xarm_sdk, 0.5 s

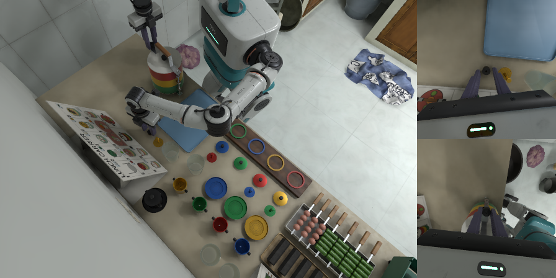R 357 -163 188, 0 0 -100, -97 -23 0, 25. L 526 137 29, 0 0 -100, -53 85 0, 36. Base. Camera 568 676 1045, -23 -34 -91, -88 48 4
right.set_servo_cartesian([357.5, -163.3, 187.9, 179.9, 0.0, -76.5])
right.set_gripper_position(164)
left.set_servo_cartesian([526.5, 136.7, 29.2, -179.9, -0.1, -148.3])
left.set_gripper_position(242)
base.move(0.0, 0.0, 0.0)

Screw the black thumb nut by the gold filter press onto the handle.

right.set_servo_cartesian([357.3, -163.3, 187.1, 179.8, 0.0, -76.5])
right.set_gripper_position(0)
left.set_servo_cartesian([526.3, 136.2, 14.9, -179.9, -0.1, -148.3])
